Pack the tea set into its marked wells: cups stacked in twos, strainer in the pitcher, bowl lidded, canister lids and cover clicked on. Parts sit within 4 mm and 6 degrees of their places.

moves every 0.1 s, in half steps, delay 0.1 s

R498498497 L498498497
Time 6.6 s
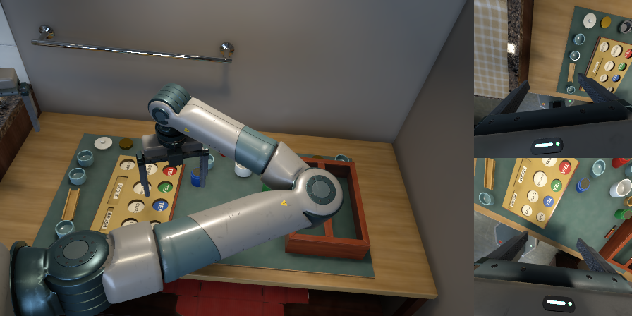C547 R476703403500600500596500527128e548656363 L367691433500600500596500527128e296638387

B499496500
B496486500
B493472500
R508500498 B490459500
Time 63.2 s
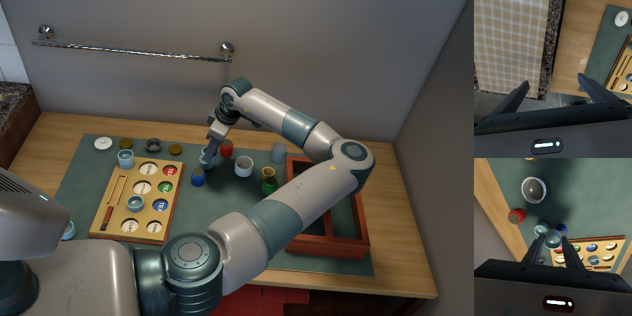C547 R493728455476597509469501405046e573664392 L331691426500600500596500527128e292644353

R374508377498434501500e451512547
R374512377498434501500e442510555
R375516376498432501500
R376518378498432501500
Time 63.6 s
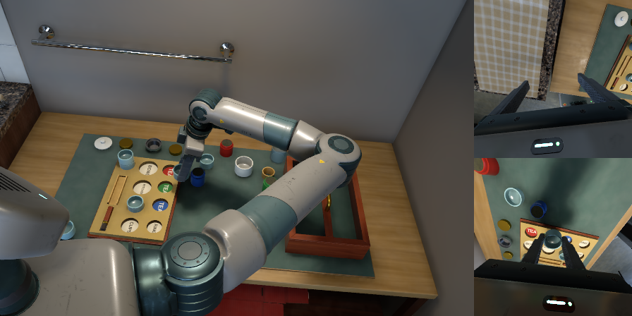C547 R473730436475597499505501400046e567666399 L330691426500600500596500527128e292643353

R379518379498434501500
R385522384498438501500
R395524393498442501500
R415526411498452501500
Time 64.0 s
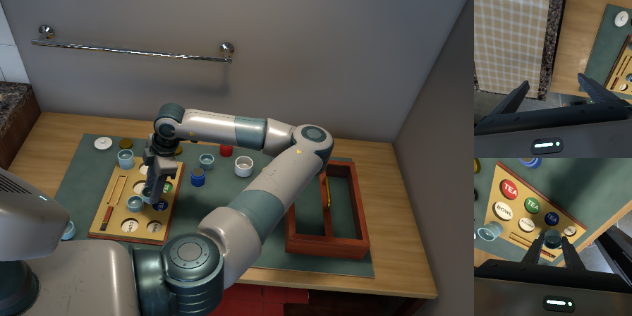C547 R454733418477597490541500409046e553669409 L330691427500600500596500527128e292644353

R437526433500464500500
R462528460
R483528480500490500500e477516509
R495526491e492510502
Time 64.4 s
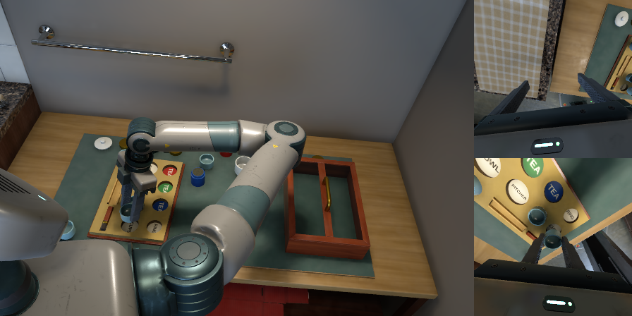C547 R442738406480597485560500420046e541674416 L330691426500600500596500527128e292644353

R500524496
R501520497
R500516500
hold
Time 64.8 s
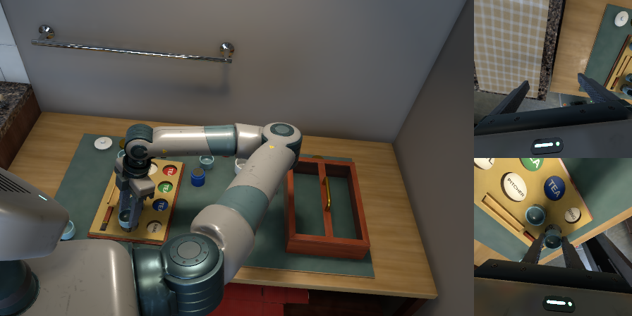C547 R441742405480597484562500421046e539676416 L330691426500600500596500527128e292644353

hold
hold
R501498497
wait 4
R503498498
hold
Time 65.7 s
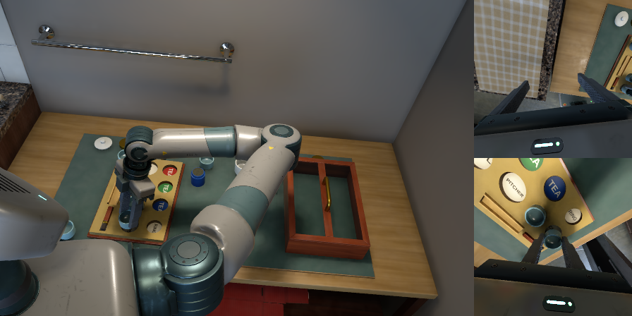C547 R441743405480597484561500421046e539676416 L330691426500600500596500527128e292644353

hold
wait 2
R502504499
R503508501
R503518501
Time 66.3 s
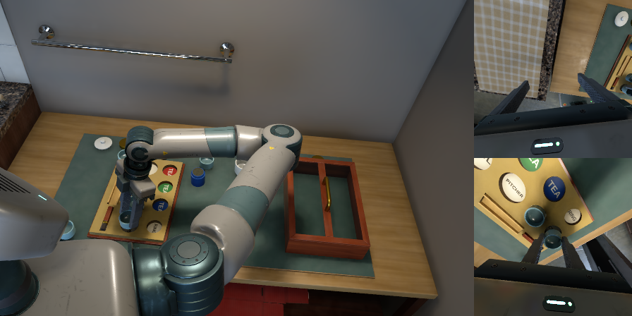C547 R441744405480597484562500421046e540676416 L330691426500600500596500527128e292644353

R503524501
R502526499
R502522499
R502514499
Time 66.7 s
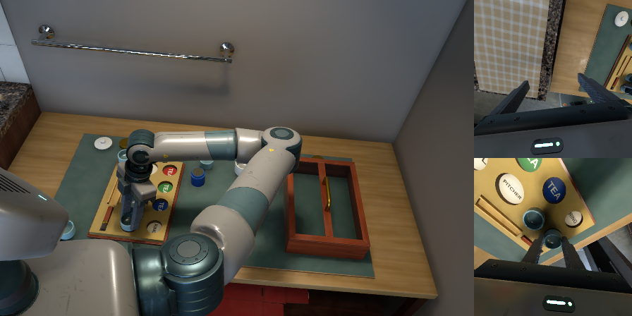C547 R442747405480597484562500421046e540678415 L330691426500600500596500527128e292644353

hold
hold
hold
hold
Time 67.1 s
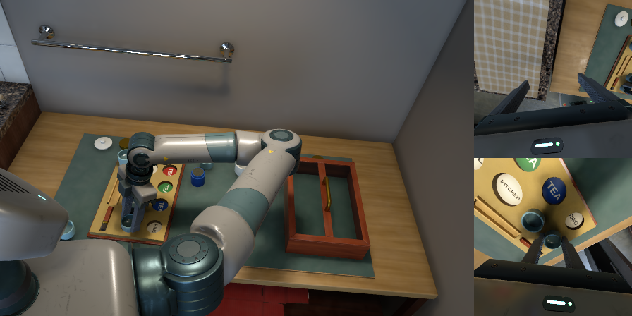C547 R442749405480597484562500421046e540679415 L330691426500600500596500527128e292644353

R499500498500500500511
hold
hold
hold
R501496497
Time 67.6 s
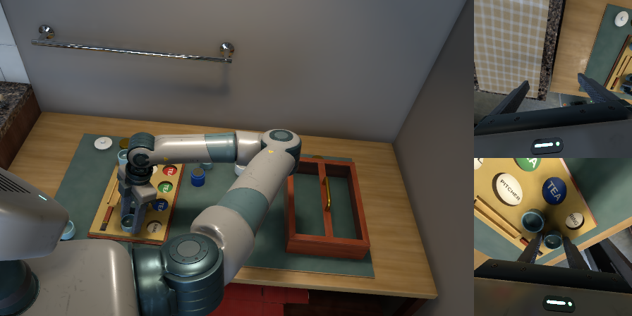C547 R442749405480597484561500421057e540680415 L330691426500600500596500527128e292644353

R501476497
R498456497
R479446496503500498500
R455446492506500494500
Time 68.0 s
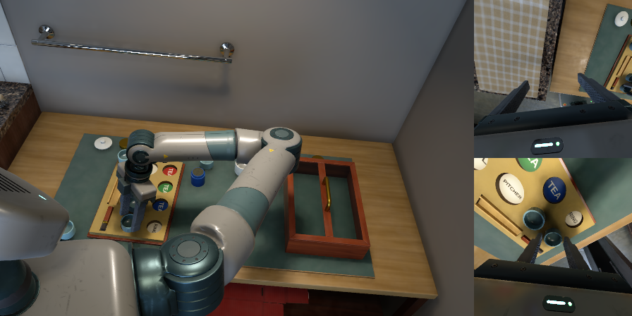C547 R442745405480597484561500421057e540678415 L330691426500600500596500527128e292644353

R420458487509500488500
R390472484511500484500e344478558
R368486481513500483500e311482554
R357494478515500482503e295482542
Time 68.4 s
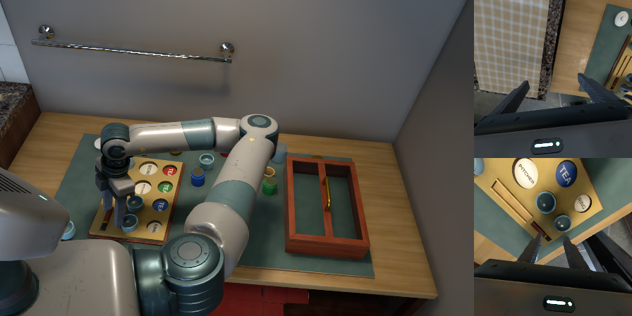C547 R429739404486598489561500421057e526675422 L330691426500600500596500527128e292644353

R357502475517500481500e290484527
R367508476515500482500
R392512483512500486500
R420514487511500491500
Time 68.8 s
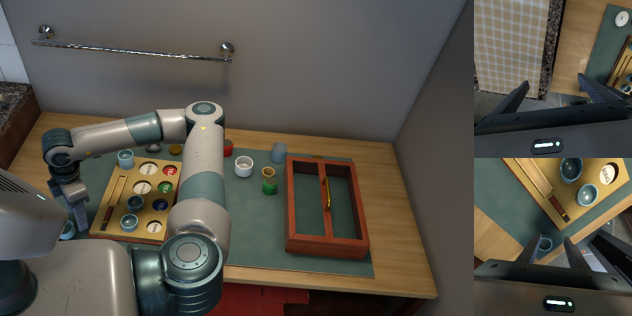C547 R406740400497600496561499421060e493672428 L330691426500600500596500527128e292644353

R454516493
R478516494
R495516499
R501514497500500500500
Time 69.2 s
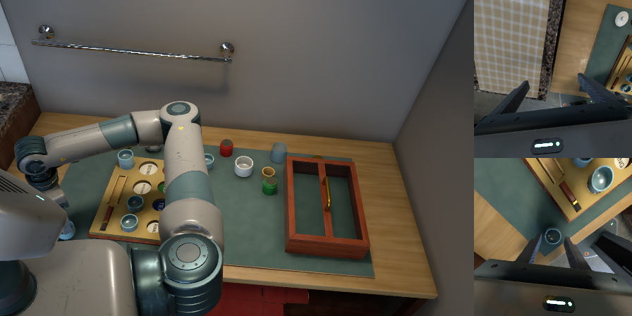C547 R398743399500600500561500421060e478672427 L330691426500600500596500527128e292644353

hold
hold
R502500499
hold
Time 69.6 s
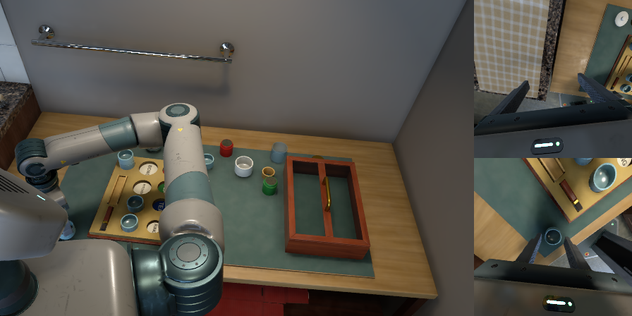C547 R398744399500600500561500421060e478673427 L330691426500600500596500527128e292644353

hold
hold
hold
R504498500
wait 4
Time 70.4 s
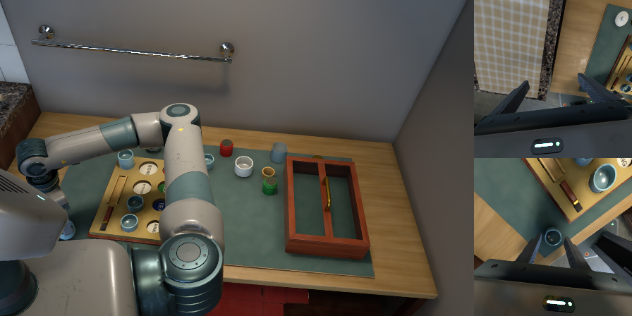C547 R398744399500600500561500421060e478673427 L330691426500600500596500527128e292644353

R503518498
R503536498
R503544498
R502536499
hold
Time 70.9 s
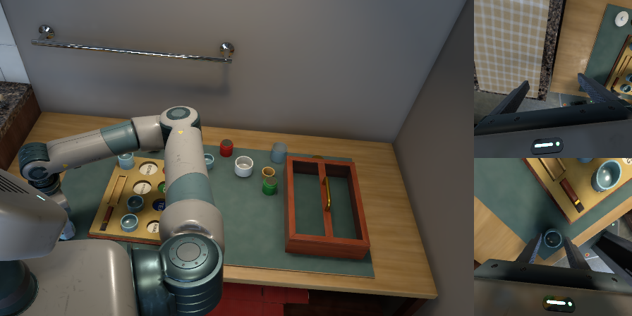C547 R398749399500600500561500421060e479676426 L330691426500600500596500527128e292644353

R503510498500500500460
R503502498500500500460
R503500498500500500460
R503500498500500500490
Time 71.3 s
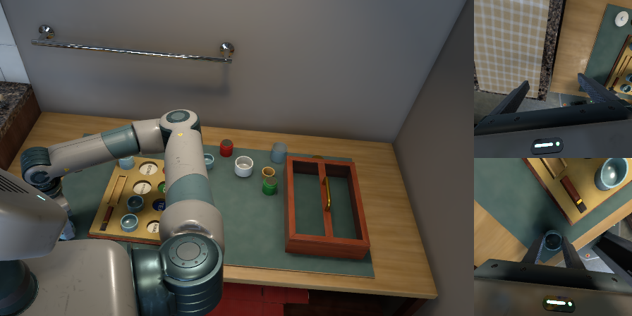C547 R398751399501600500561499421046e479678426 L330691426500600500596500527128e292644353

R502500499500500500490
R502500499500500500490
R502498499
R502484499
R506468499
R524448502
R547438505
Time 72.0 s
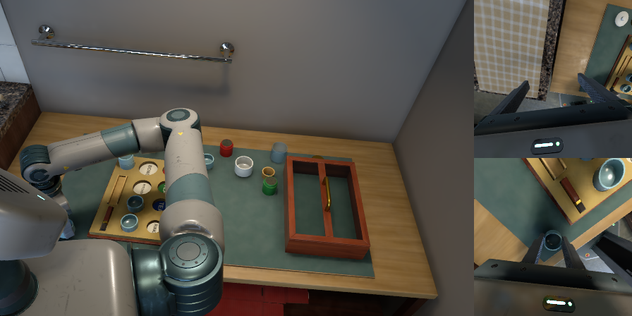C547 R399749399501600500561499421046e479677426 L330691426500600500596500527128e292644353

R582434509
R610438514
R633446516
R646458518
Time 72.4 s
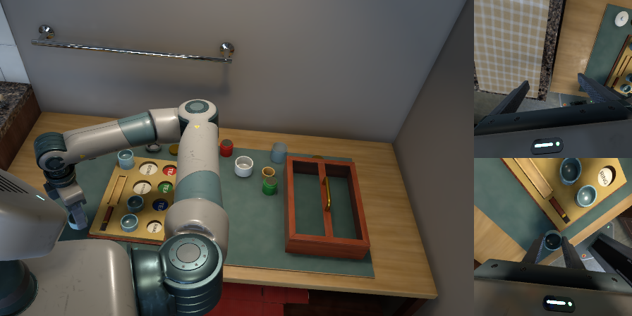C547 R411739401500600500561500421046e489671428 L330691426500600500596500527128e292644353

R645468517
R636478517e641476479
R612486513
R584496508
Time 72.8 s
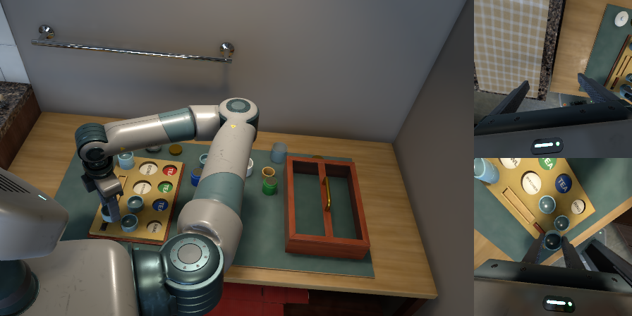C547 R434734404500600500561500421046e513667426 L330691426500600500596500527128e292644353

R550506503
R524514502
R509520499
R503522498
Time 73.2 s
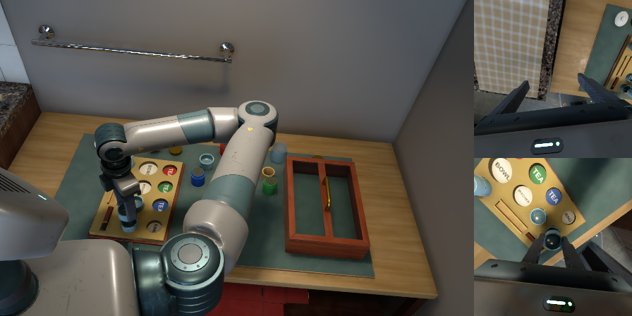C547 R442735405500600500561499421046e524666424 L330691426500600500596500527128e292644353

R502520499
R502514499
hold
hold
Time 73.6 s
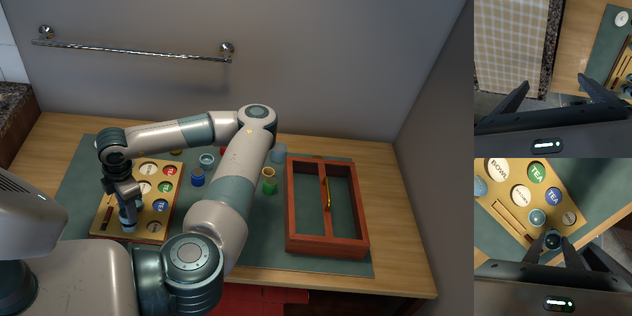C547 R442739405501600500561499421046e524668423 L330691426500600500596500527128e292644353

hold
R501500497
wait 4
R499498498
hold
hold
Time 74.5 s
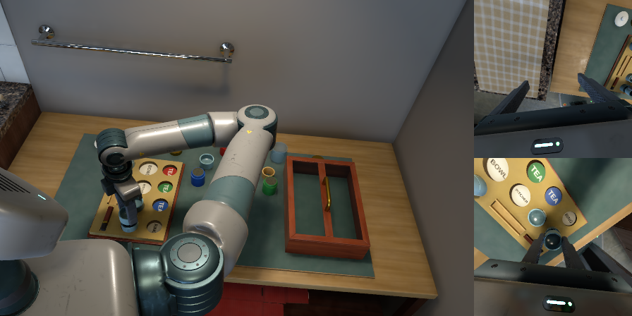C547 R442739405501600500561499421046e524668423 L330691426500600500596500527128e292644353

hold
R502502499
R502504499
R502512499
R502516499
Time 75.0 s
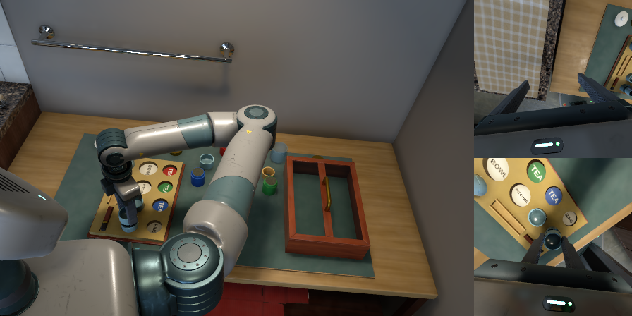C547 R442739405501600500561499421046e524669423 L330691426500600500596500527128e292644353

R502520499
R501516497
R501510497
hold
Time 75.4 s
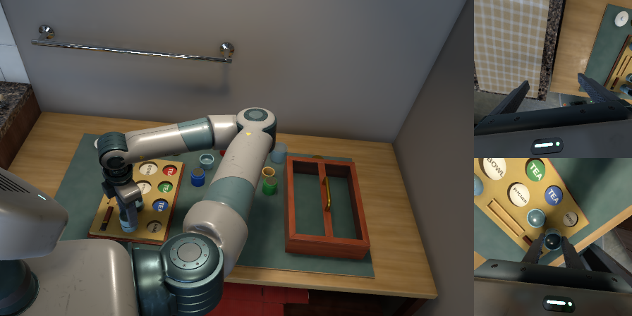C547 R442742405501600500561499421046e524671423 L330691426500600500596500527128e292644353

hold
R502500499
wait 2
R502500499501500502511
hold
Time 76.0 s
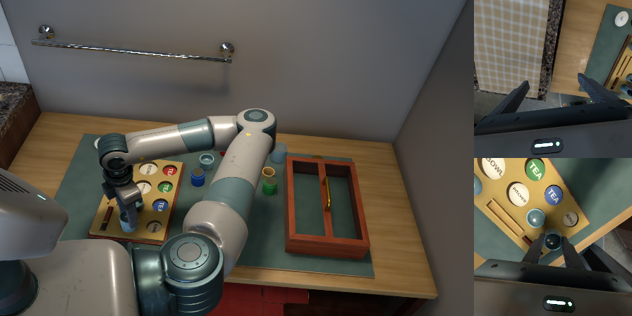C547 R442743405501600500561499421046e524671423 L330691426500600500596500527128e292644353

hold
hold
R501488497
R501468497
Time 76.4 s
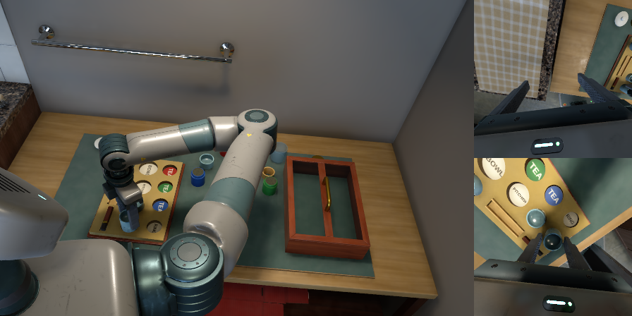C547 R442743406500600500561500421057e525671423 L330691426500600500596500527128e292644353

R509452507
R521446524
R540454548
R561464575
